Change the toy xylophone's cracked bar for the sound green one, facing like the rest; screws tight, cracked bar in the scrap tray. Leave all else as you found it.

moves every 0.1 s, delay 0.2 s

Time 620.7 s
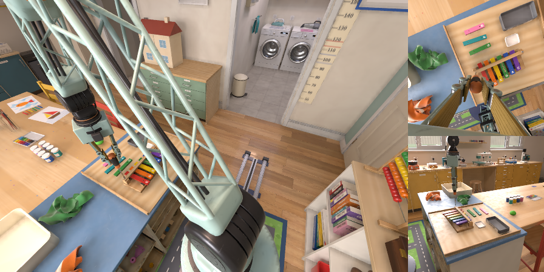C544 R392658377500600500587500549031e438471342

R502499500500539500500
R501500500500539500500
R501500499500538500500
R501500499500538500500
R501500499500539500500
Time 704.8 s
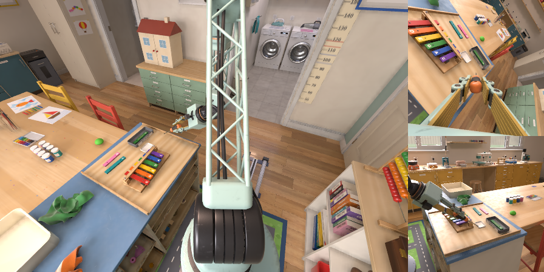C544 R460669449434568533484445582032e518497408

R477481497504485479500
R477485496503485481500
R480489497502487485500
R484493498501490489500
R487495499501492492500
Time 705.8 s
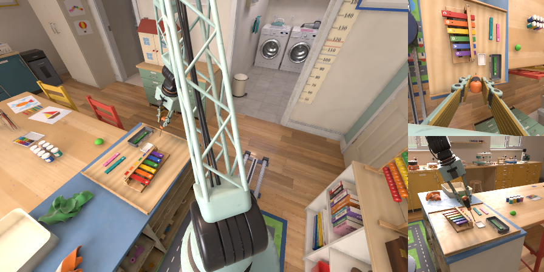C544 R442656446467593516426464556032e487473379

R487497497500490493500
R488497497500490493500
R488497497499490492500
R483497494499485491500
R478497491499477488500
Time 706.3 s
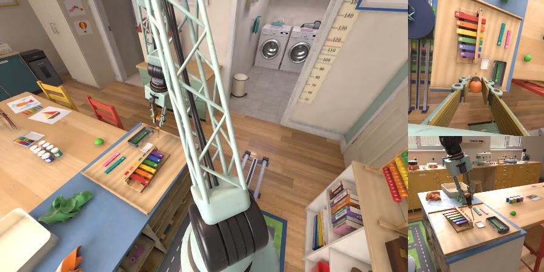C544 R434654445480597510411478539032e477473375

R476498489499472487500
R476499487498468488500
R479500484498465492500
R483500481499465495500
R487500479499465498500
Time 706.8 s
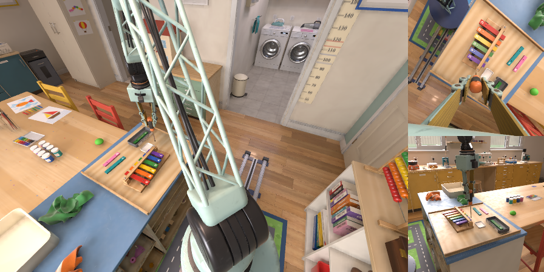C544 R422653438498600501401498487032e463477373

R489500478499465500500
R490501478499464501500
R490500479499465501500
R491500479499465500500
R490501479499465500500
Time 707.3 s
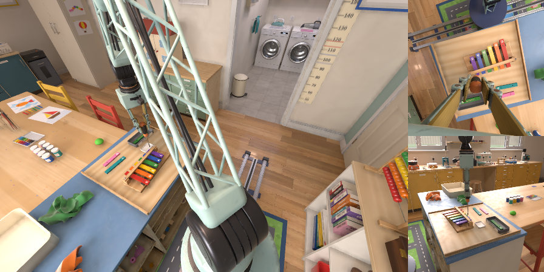C544 R416653428500600501427500432032e458475368

R490501479500464500500
R490500479500464500500
R490499479499465500500
R490500479499465500500
R489501479499464500500
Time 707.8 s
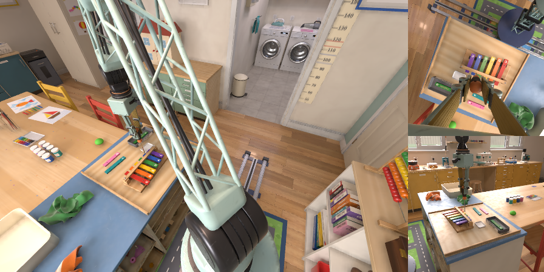C544 R411653416500600501487501401032e454473362

R489500479499464500500
R489500478499465500500
R490500478499465500500
R489500478500465501500
R489500479499464501500
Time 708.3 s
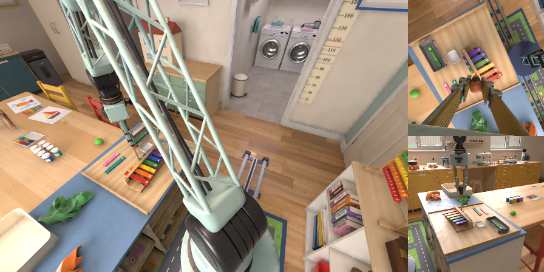C544 R405653403500600500558500419032e449471354

R489500478499464500500
R489501478499465500500
R489500478499465500500
R489500479499465500500
R489500478499464500500
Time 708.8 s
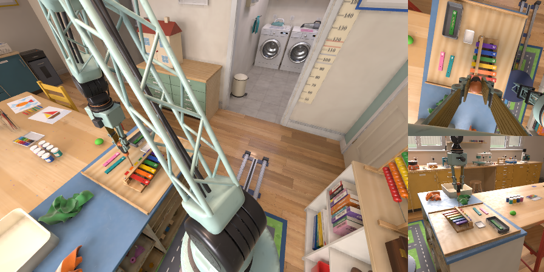C544 R398654391500600501597500474032e445470348

R489500477500464501500
R490501477499465501500
R490502479499464500500
R491504484499468500500
R495506490499478500500
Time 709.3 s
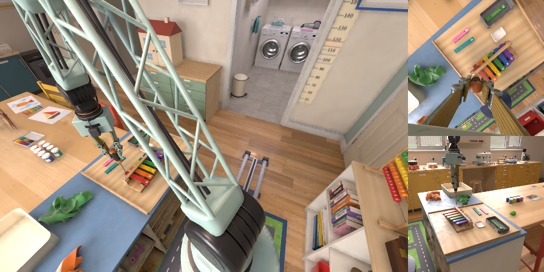C544 R393654380500600501593500535032e442469342

R498506496499486501500
R500504499499493501500
R501501500500497500500
R500500500500499500500
hold
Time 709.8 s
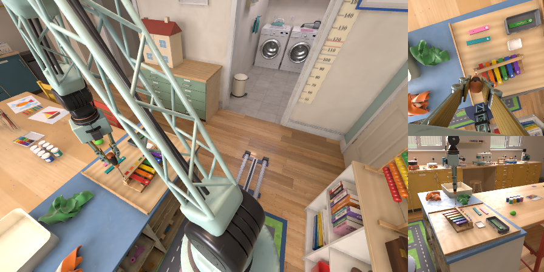C544 R391657377500600500577500563032e439470341

hold
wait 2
R501502500
R502505500
R501507500
R500507500500502500500
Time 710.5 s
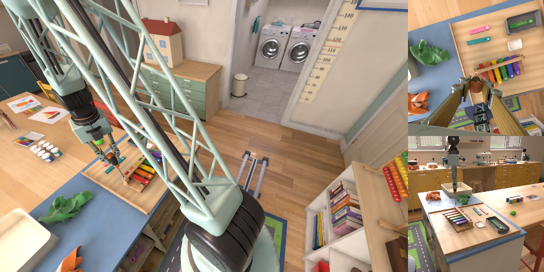C544 R391657377500600500577500564032e439470341

R500504500500517500500
R501501500500533500500
R502501501500539500500
R501501501500541500500
R501501500500541499500
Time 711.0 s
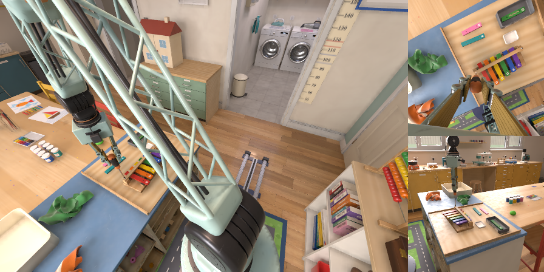C544 R392659377500600500594500535032e438471342

R501501500500541499500
R502501499500540500500
R502501499500540500500
R501501499499540500500
R500501500499541499500
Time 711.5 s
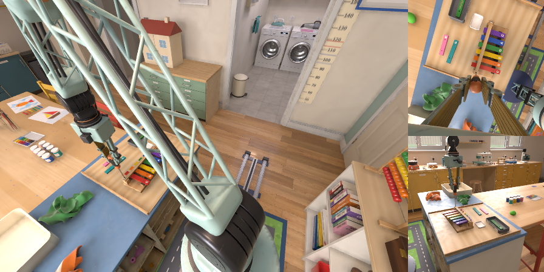C544 R392659377500600500594501466032e438471342

R501501499499540499500
R501501499500540500500
R501501499500541500500
R500501499499541500500
R500501499499540500500
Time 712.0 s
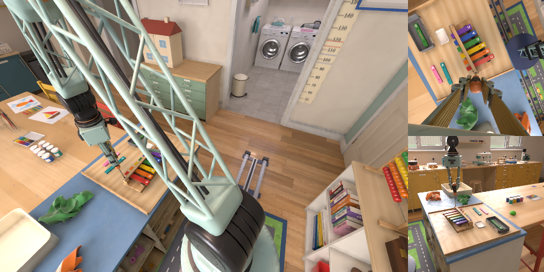C544 R393659376500600501536501407032e438471342

R500501498500540500500
R500501499500541500500
R500501499499541500500
R500501499499540500500
R499501499500540500500
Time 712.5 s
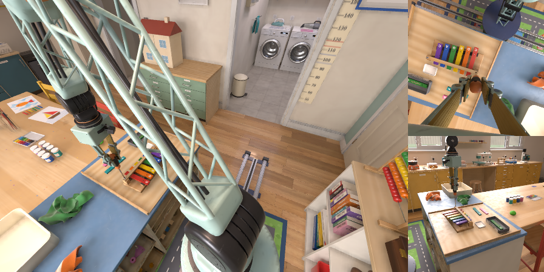C544 R393659376500600501467501406032e438471342

R499501499500541500500
R499501499500541500500
R499501500499540500500
R499501500500540500500
R500501500500540500500
